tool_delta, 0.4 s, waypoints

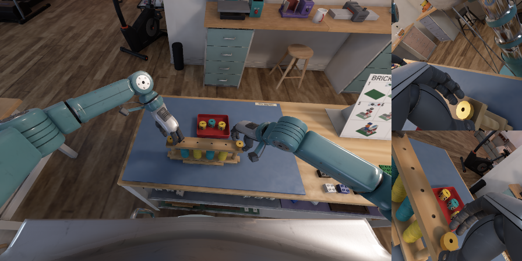R 166 523 297, 1 100 0, -43 1 90, 36, tips 15 21 124, 23 72 125, 7 72 125. L -97 521 319, -1 100 0, -82 -1 58, 36, tips 15 -21 124, 24 -72 125, 6 -73 125. Base. Head 0 56. Camera 687, 0 83 56, 100 0 0

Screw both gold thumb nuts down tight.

R500500499499500406501t500500500i500499500m500500500 L501499500501500407501t500500500i500500500m500500500 B500500500 E500500
